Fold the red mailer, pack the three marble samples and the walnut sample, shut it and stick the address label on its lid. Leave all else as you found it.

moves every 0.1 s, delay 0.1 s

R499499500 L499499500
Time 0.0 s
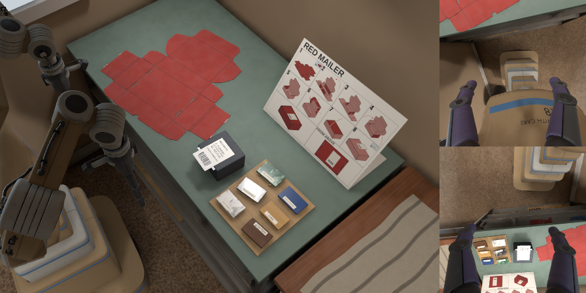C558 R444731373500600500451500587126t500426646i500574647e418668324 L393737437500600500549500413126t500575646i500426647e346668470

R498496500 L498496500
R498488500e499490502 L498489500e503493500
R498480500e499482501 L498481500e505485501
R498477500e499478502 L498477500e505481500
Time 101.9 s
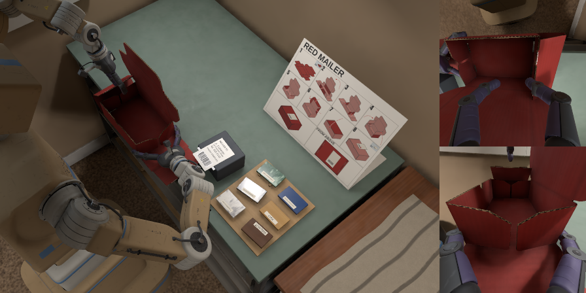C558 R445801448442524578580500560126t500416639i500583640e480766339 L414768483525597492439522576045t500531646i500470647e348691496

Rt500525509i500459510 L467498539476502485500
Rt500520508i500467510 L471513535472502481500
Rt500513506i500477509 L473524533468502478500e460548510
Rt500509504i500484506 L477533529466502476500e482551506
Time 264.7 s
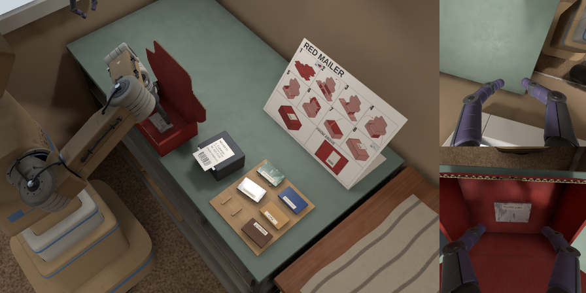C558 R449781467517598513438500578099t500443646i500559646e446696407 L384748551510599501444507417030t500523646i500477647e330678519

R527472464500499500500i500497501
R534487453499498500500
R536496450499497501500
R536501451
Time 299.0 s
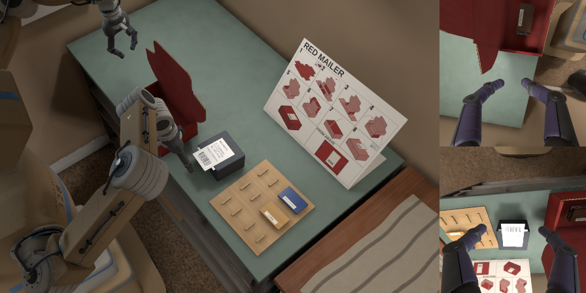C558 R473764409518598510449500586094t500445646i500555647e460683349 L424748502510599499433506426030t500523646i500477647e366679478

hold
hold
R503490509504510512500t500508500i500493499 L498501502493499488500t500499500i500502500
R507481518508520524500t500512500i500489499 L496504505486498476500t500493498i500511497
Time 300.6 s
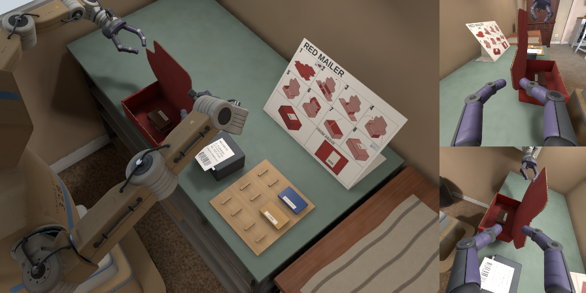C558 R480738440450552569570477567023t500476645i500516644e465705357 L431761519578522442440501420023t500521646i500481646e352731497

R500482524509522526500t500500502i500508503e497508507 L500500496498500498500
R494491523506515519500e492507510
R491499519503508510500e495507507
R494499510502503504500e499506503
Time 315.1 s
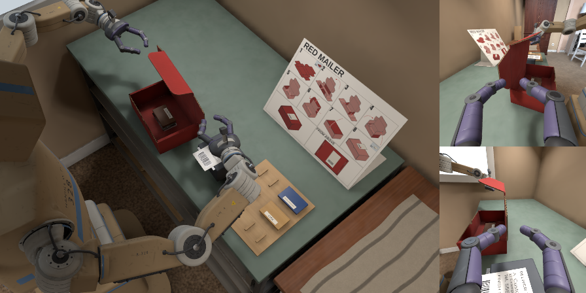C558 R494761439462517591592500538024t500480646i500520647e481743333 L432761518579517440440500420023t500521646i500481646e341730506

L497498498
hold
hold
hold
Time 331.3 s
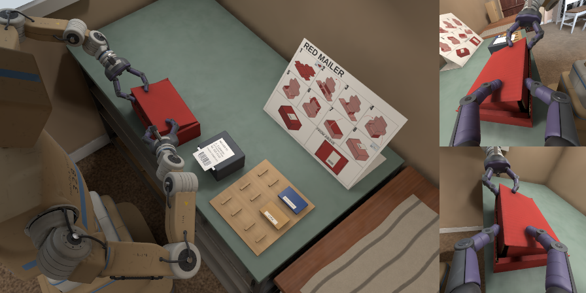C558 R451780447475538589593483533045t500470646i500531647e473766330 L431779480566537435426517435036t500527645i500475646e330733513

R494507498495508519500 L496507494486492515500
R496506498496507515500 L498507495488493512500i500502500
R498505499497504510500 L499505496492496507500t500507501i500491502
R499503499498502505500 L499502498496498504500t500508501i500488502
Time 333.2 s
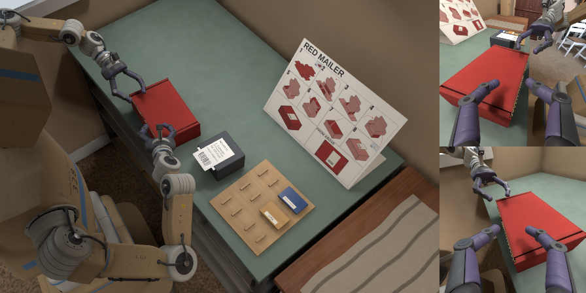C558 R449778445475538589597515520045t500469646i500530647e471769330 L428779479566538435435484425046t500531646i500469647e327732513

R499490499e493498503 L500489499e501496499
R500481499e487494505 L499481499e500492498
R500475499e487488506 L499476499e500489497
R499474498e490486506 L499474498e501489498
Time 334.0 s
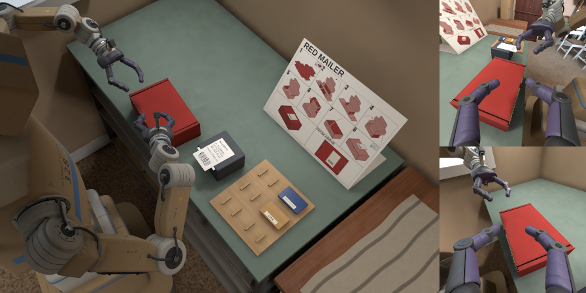C558 R449762445475538589597515521045t500469646i500530647e463759333 L428762480566538435435484425046t500531646i500469647e327724511

Re494499502 L499497498
hold
hold
hold
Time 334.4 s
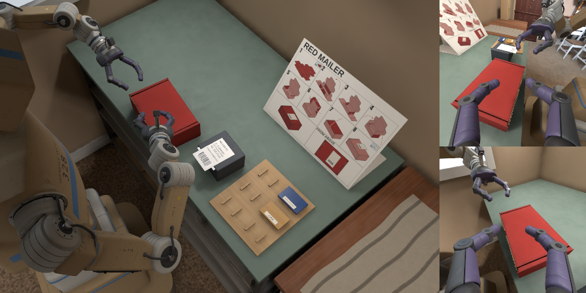C558 R449762445475538589597515520045t500469646i500530647e461759334 L428762479566538435435484425046t500531646i500469647e327724510

R507508486502501487500t500502500i500497500 L520499502508506503500t500498500i500503499
R514517474504502474500t500508500i500493500 L539500505516513505500t500495500i500506499
R519520469505502468500t500509498i500486496 L551498503520517507500
R518518467505502465500t500504500i500495500 L553498502522519509500t500495500i500505500
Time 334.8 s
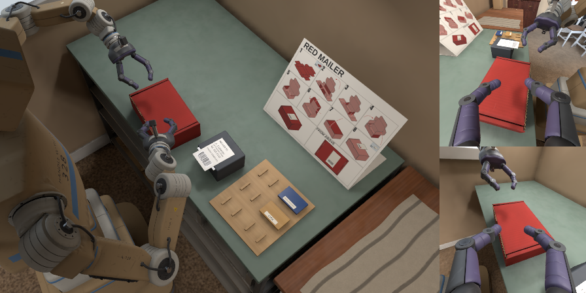C558 R453767438487539591598490519036t500474646i500526647e460761327 L439763481556550434427492432040t500528646i500472646e341726512

R516512467504502464500t500503501i500496501 L544497502521517508500t500495500i500504500e591453484
R515507467503502463500i500500502 L531495502516512505500t500495500i500504500e565455480
R515504468502502463500t500501500i500498500 L517496503511506503500t500495500i500504500e538470484
R516502469501503463500t500514495i500479492 L506498502t500495500i500504500
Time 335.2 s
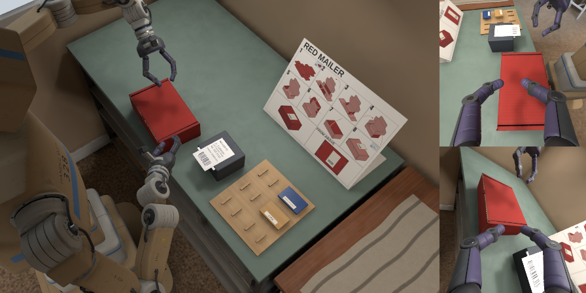C558 R461772424509536593578440515027t500478646i500521647e452766308 L456763483536570438414499449029t500522646i500477646e378711507

R517501469501503462500t500501500i500499500 Lt500495500i500504500
R519500470501503463500t500499501i500503501 Lt500495500i500504500
R518501473500504468500 L499498499t500495500i500504500
R512500481500503477500 Lt500495500i500504500
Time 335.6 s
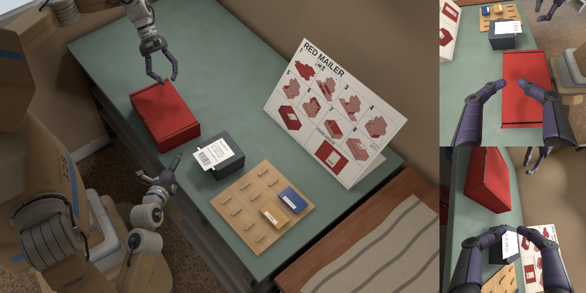C558 R470773411530525592536408513020t500481646i500517646e440767292 L457763483535572440414500449018t500516646i500481646e381707505

R507499489500502486500 Lt500495500i500504500
Lt500495500i500504500
Lt500495500i500504500
Lt500495500i500499500
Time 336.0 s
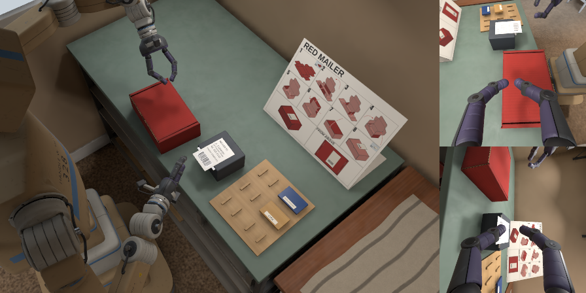C558 R473773407536520591520403513023t500480646i500519646e435766288 L457763483535572440414500449008t500510646i500486646e381707505

Lt500495500
Lt500493496i500512495
Lt500498500i500504500
R499499500 L498499499
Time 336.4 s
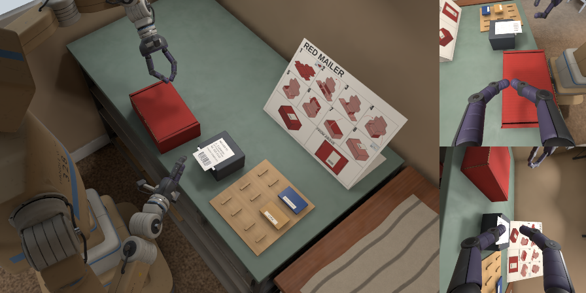C558 R473773407536520591521403513024t500480646i500519646e435767288 L457763483535572440414500449000t500503644i500489645e381707505

Li500501502
R499499500 L498499499i500504501
Li500505500
Li500506500
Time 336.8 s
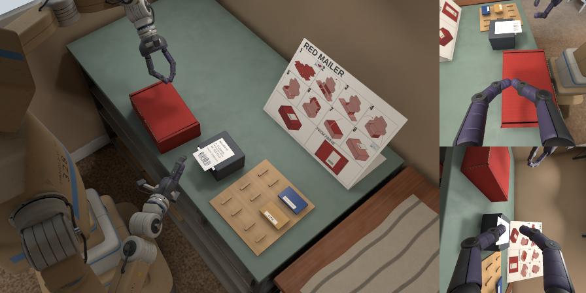C558 R473773407536520591521403513024t500480646i500519646e434767288 L457763483535572440414500449000t500505646i500491647e381708505

R500502500501500498500 Lt500489494i500517491
R501517503505500493500 Lt500495498i500507497
R504531505508500487500 Lt500496498i500505497
R509531507509500486500
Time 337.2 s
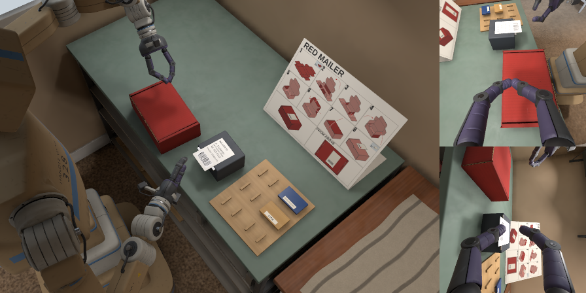C558 R473778409537513592514401508024t500480646i500520646e432768289 L457763483535572440414500449000t500505646i500492647e381708505

R514523509508500489500 Lt500497499
R517513511504500494500
R519504512 Li500505498
R516500510 Lt500497498
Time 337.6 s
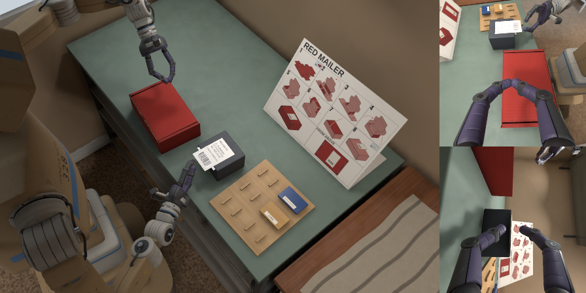C558 R480787413537500593500400500024t500479646i500519646e431772297 L457763483535572440414500449000t500505646i500492647e381708505

R512499508500500500500
R507498504
Lt500498499
hold
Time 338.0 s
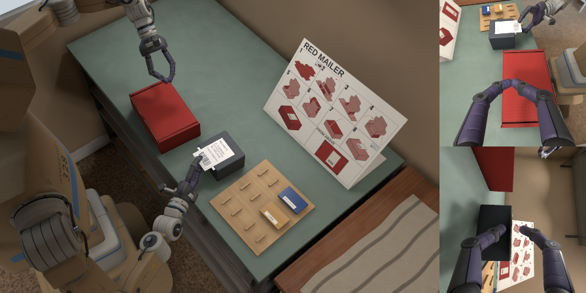C558 R485787416537499593500400499024t500479646i500519646e435772301 L457763483535572440414500449000t500505646i500492647e381708505

hold
R499499499t500505500i500496500
Li500504498
Rt500505500i500496500
Rt500505500i500495500
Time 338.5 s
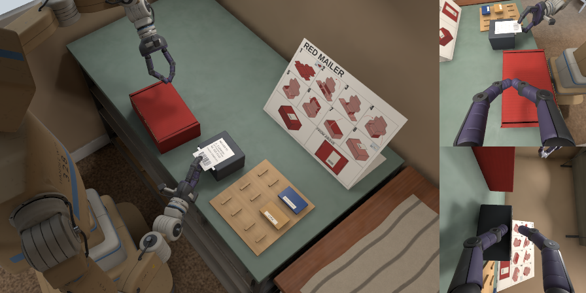C558 R485787416537500593500400500016t500484646i500516646e435772301 L457763483535572440414500449000t500505646i500492647e381708505

Rt500505500
Rt500505500i500495500
Rt500505500i500495500
Rt500505500i500495500
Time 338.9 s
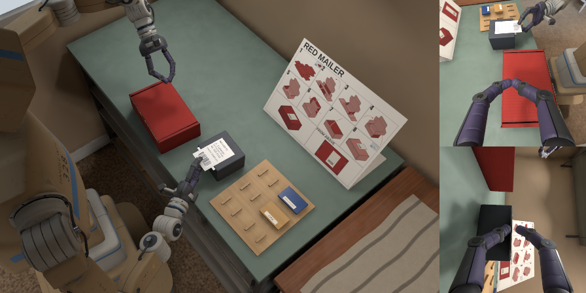C558 R485787416537500593500400500006t500489646i500512646e435772301 L457763483535572440414500449000t500505646i500492647e381708505

Rt500505500i500495500
Ri500495500
Rt500501499i500498499
Rt500507496i500489494
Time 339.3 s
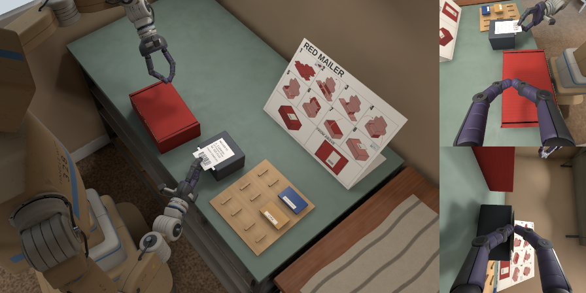C558 R485787416537500593500400500000t500493647i500508647e435772301 L457763483535572440414500449000t500505646i500492647e381708505

Rt500513493i500481490
Rt500516492i500478488
hold
Rt500515492 Lt500498498
hold
R498497498
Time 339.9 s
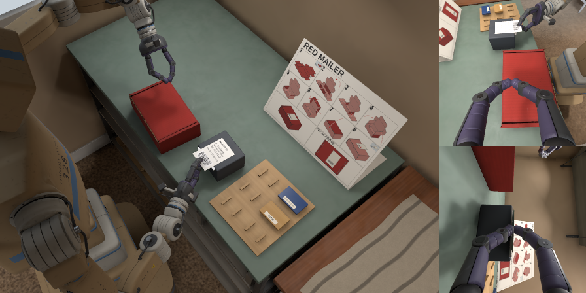C558 R485787416537500593500400500000t500495645i500507646e435772301 L457763483535572440414500449000t500505645i500492647e381708505

R496496496 Lt500498499i500503498
R492492494499500501500
R490488493498500502500
R489483492497500504500
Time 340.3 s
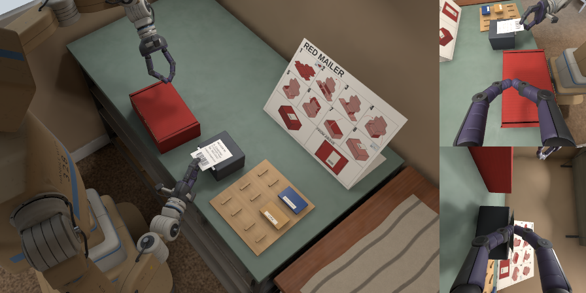C558 R482784415537502593502400501000t500495645i500506646e433772298 L457763483535572440414500449000t500506645i500492646e381708506

R487477491496500506500
R485469490496500507500
R483463488496500508500
R486471490497500506500
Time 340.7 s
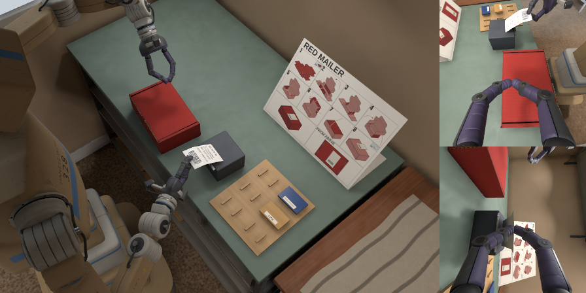C558 R476772410537512592512401508000t500495645i500506646e434769291 L457763483535572440414500449000t500506645i500492646e381708505

R493485495
R499496499500500500500
R500499500
hold
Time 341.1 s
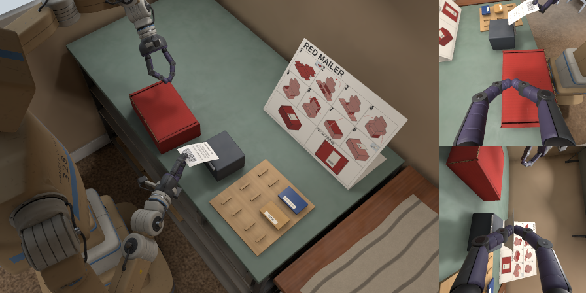C558 R474769409537514592515402509000t500495645i500506646e434768290 L457763483535572440414500449000t500506645i500492646e381708505

Re510495499
Re519491497
Re522490497
Re522490498
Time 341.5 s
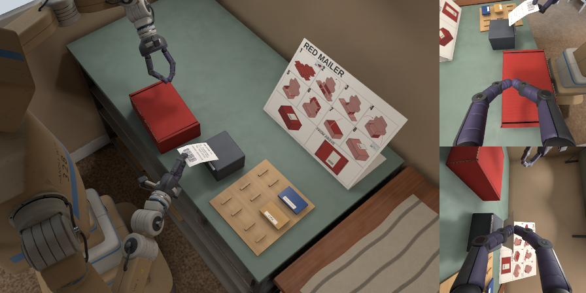C558 R474769409537514592515401509000t500495645i500506646e438766289 L457763483535572440414500449000t500506645i500492646e381707505

R495498510499500501500e516497510
R488497529498499502500e506511531
R482497542497499504500e499519546
R479497546496500505500e496519552
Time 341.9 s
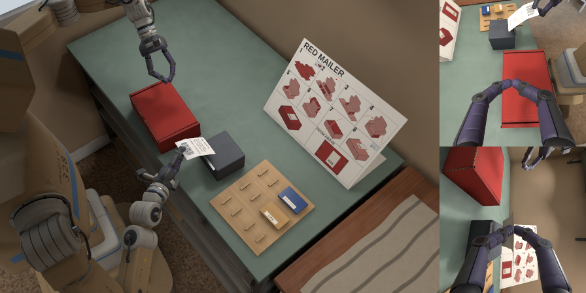C558 R471769418536516592517402511000t500495645i500506646e444766294 L457763483535572440414500449000t500506645i500492646e381707505

R479497544494501507500e494514554
R478497543493501509500
R475497542493501509500
R475497541494502508500
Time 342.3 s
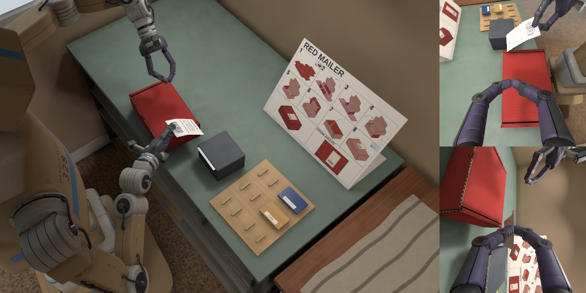C558 R462769438534528590528406519000t500495645i500506646e440773318 L457763483535572440414500449000t500506645i500492646e381707505

R473497542
R473497540501502498500e484495545 Li500504499
R476498533505502494500
R483498522506501493500e493496520
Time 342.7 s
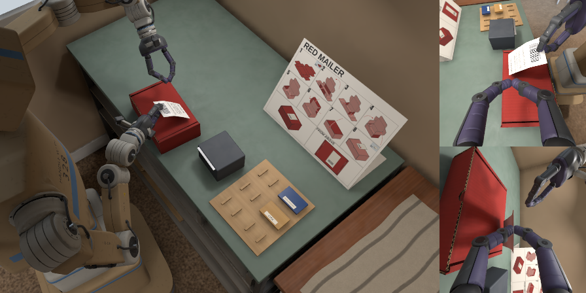C558 R451768456536531588531407520000t500495645i500506646e433773340 L457763484535572440414500449000t500506645i500492646e381707505

R490498511505500494500e500497510
R496498503e502498504
hold
R500499499
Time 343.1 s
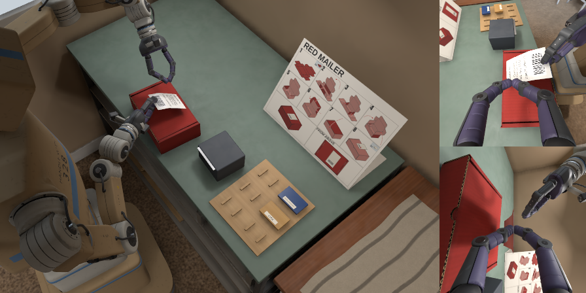C558 R447768461538524589525404515000t500495645i500506646e431771346 L457763483535572440414500449000t500506645i500492646e381707505

hold
hold
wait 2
R500499498 L499499497
hold
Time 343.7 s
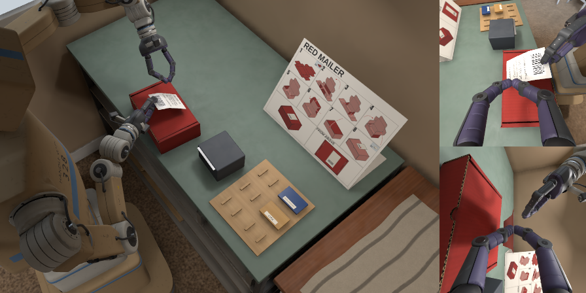C558 R447768462538524590525404515000t500495645i500506646e431771346 L457763483535572440414500449000t500506645i500492646e381707505

hold
hold
R500508498 L499498498
R499517497500501501500 L500500496
R497517496499501503500 L505511488e503505497
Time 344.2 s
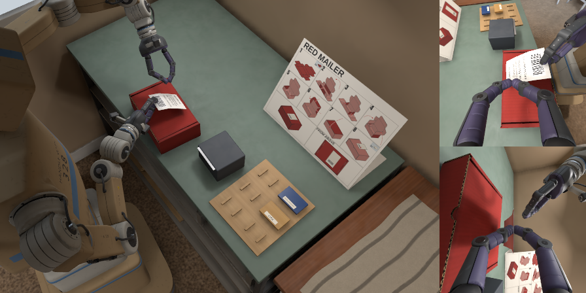C558 R448770461538524589525404515000t500495645i500506646e431772345 L457763483535572440414500449000t500506645i500492646e381708505

R495514496497500505500 L511523479
R495511496495500508500 L513529474
R496508496494500510500 L513529475
R497504497496500507500 L507526485
